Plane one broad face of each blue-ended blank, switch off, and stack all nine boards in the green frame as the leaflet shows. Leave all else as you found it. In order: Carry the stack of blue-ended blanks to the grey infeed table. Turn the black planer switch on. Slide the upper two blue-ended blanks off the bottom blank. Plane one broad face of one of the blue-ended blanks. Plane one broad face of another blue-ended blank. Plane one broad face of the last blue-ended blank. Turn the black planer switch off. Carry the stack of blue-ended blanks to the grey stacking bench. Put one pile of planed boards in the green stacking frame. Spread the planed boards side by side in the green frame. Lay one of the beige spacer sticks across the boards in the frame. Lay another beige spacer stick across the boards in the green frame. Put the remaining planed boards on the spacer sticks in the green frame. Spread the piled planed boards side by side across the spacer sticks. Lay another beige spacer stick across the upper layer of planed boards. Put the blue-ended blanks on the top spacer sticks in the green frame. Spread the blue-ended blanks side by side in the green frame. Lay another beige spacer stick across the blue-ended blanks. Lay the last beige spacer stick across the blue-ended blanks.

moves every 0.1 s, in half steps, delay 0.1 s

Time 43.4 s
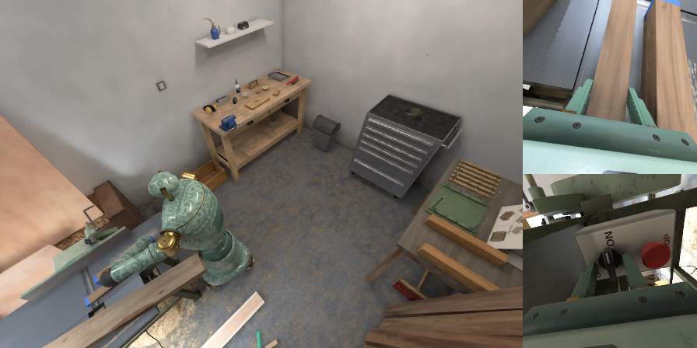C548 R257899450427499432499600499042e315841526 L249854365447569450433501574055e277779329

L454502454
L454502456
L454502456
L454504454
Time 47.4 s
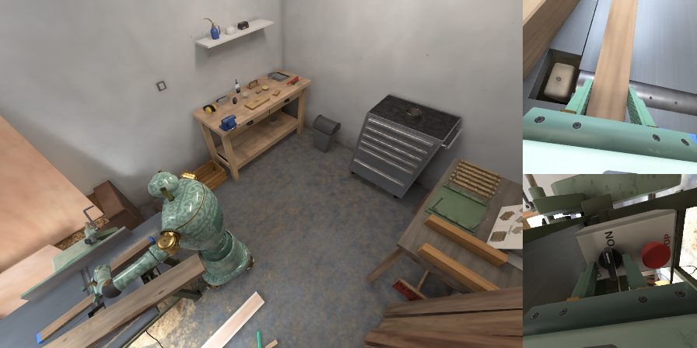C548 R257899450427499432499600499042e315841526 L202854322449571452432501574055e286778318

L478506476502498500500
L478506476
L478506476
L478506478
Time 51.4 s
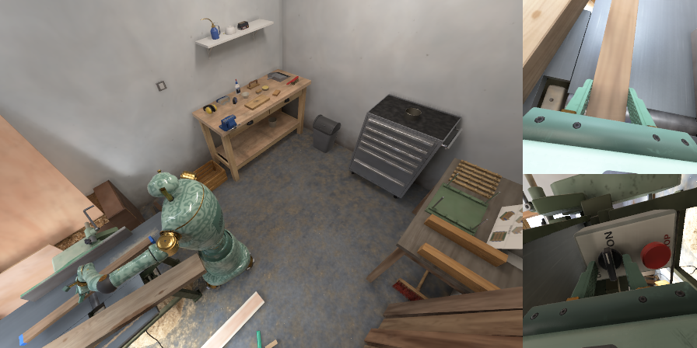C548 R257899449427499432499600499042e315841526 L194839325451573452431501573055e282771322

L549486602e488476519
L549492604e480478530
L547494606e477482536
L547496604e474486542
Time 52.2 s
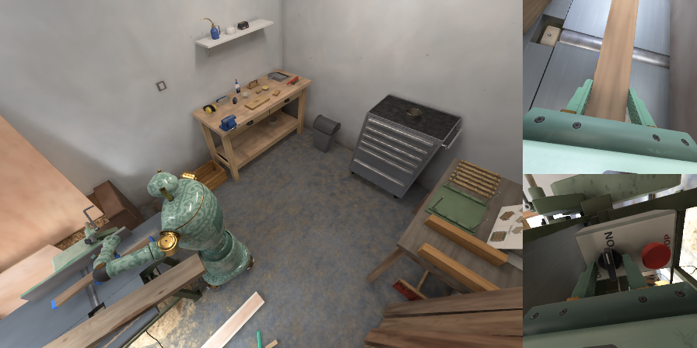C548 R257899449427499432499600499042e315841526 L213837364451573452431501572055e275764335

L547498604e471486583
L549498604
L549498604
L549498602
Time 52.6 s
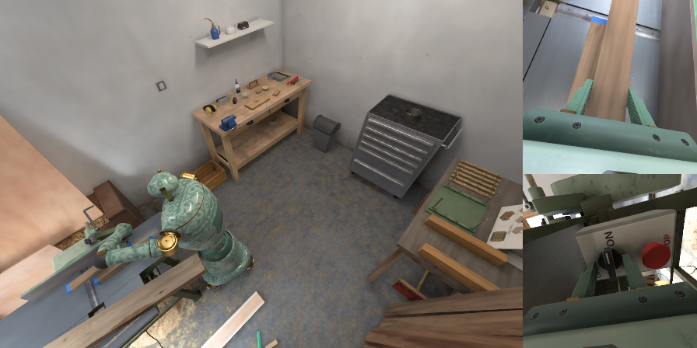C548 R257899449427499432499600499042e315841526 L224838388451573452431501572055e268761355

L547500600
L542512589
L534530573498502502500
L526554548
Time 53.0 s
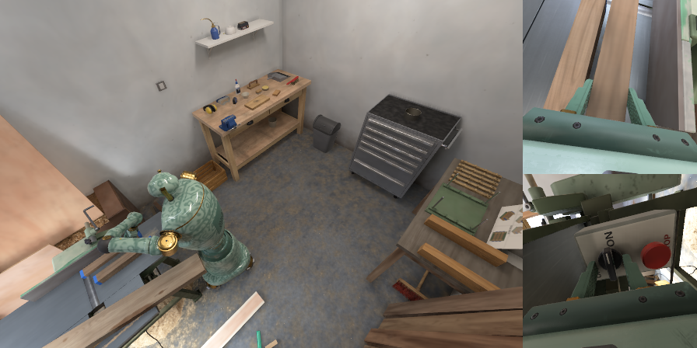C548 R257899449427499432499600499042e315841526 L232839406451573452431501573055e266761370

L516566527
L509558513
L505540508
L502520504
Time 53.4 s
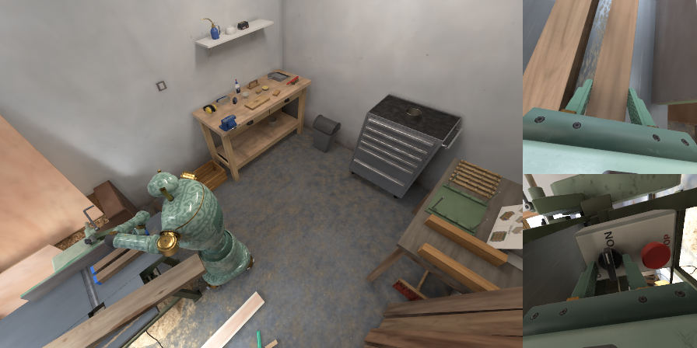C548 R257899449427499432499600500042e315841526 L236853413450573453432501573055e265771379

L502510502
hold
hold
hold
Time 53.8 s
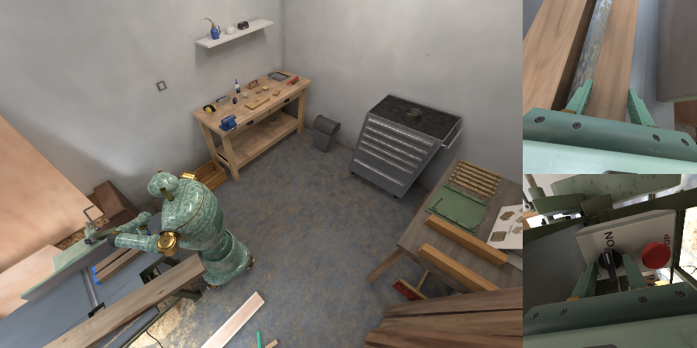C548 R257899449427499432499600499042e315841526 L236855414449572452432500573055e265772381

hold
hold
hold
hold
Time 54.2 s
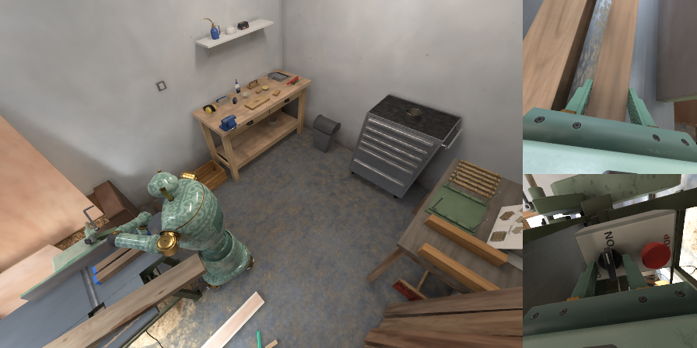C548 R257899449427499432499600499042e315841526 L236855414449572452432500573055e265772381

hold
hold
hold
hold
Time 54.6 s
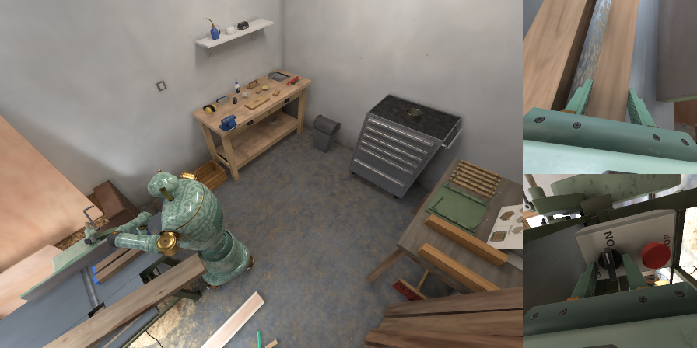C548 R257899449427499432499600499042e315841526 L236855414449572452432500573055e265772381

hold
hold
hold
hold
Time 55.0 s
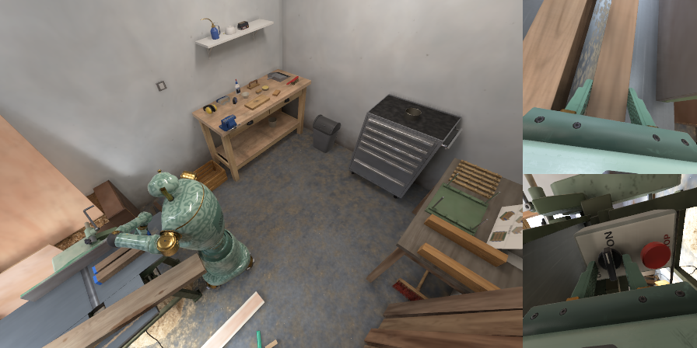C548 R257899449427499432499600499042e315841526 L236855414449572452432500573055e265772381

hold
hold
hold
hold
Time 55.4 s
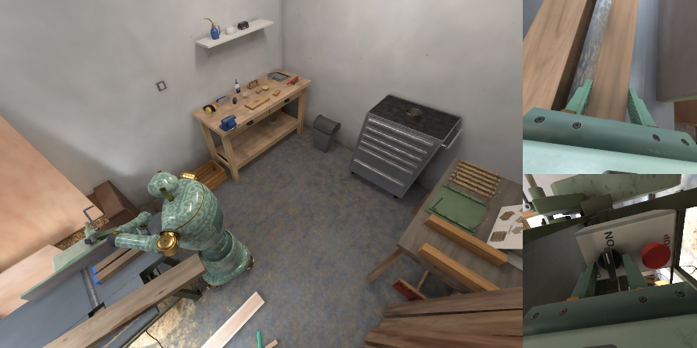C548 R257899449427499432499600499042e315841526 L236855414449572452432500573055e265772381

hold
hold
hold
hold
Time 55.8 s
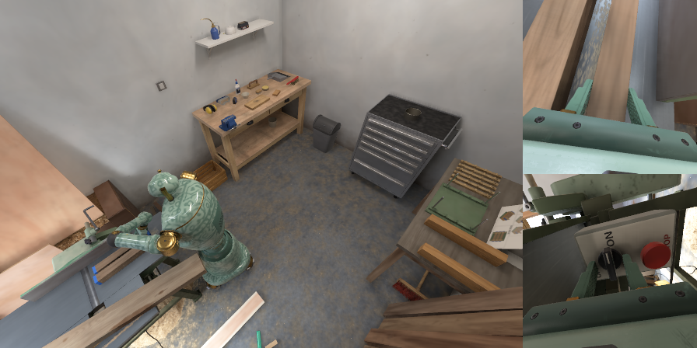C548 R257899449427499432499600499042e315841526 L236855414449572452432500573055e265772381

hold
hold
hold
hold
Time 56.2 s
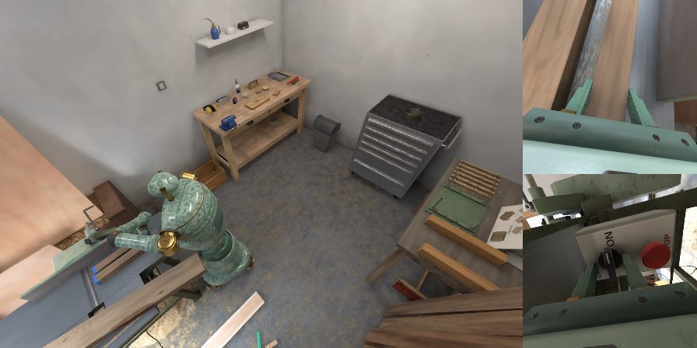C548 R257899449427499432499600499042e315841526 L236855414449572452432500573055e265772381

hold
hold
hold
hold
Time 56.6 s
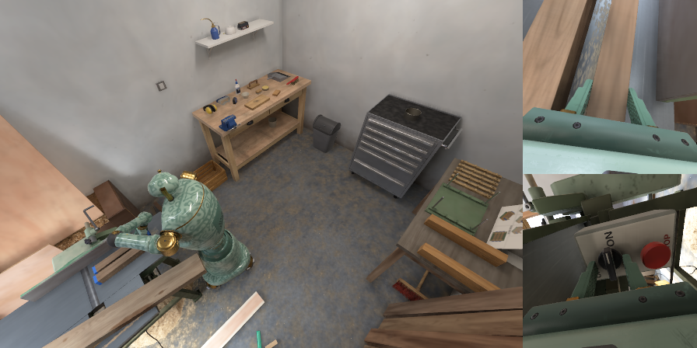C548 R257899449427499432499600499042e315841526 L236855414449572452432500573055e265772381

hold
hold
L502500500500500498513
hold
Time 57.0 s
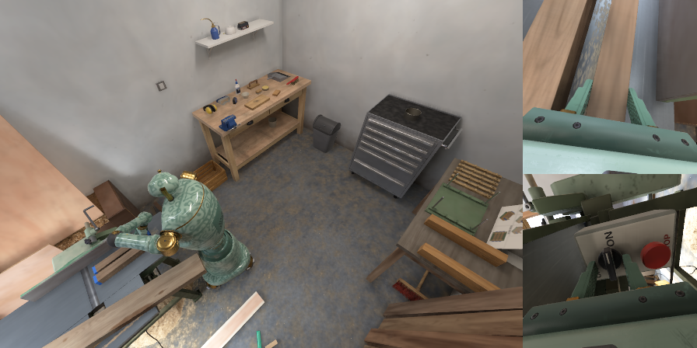C548 R257899449427499432499600499042e315841526 L236855414449572452432500573055e265772381

hold
L500500500
L500494500
L502478500
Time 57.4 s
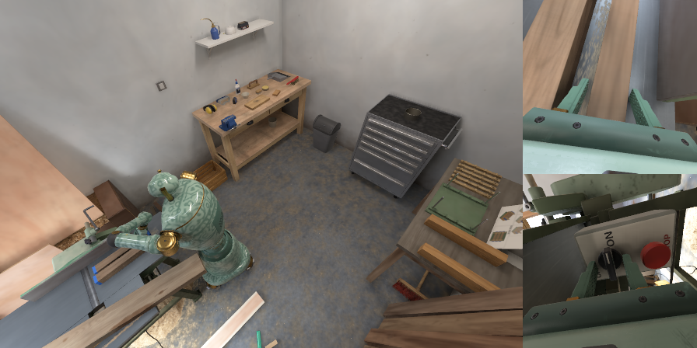C548 R257899449427499432499600499042e315841526 L236855414450572452432501573068e265772380

L502458500
L504436500500500502500
L511434493
L528452474498500502500
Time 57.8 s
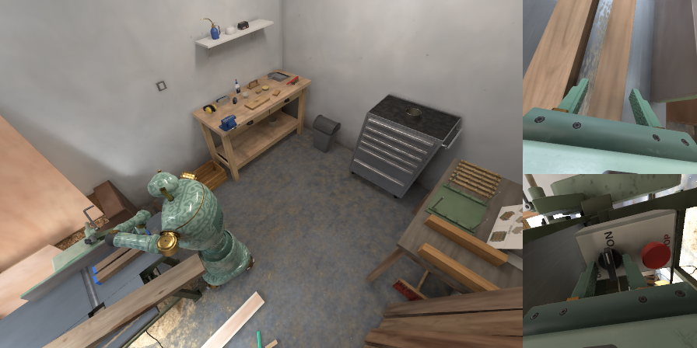C548 R257899449427499432499600499042e315841526 L237845414449572452432500573068e266763378

L546476452494500505500
L559488437494500505500
L561494437494498505505
L548496450
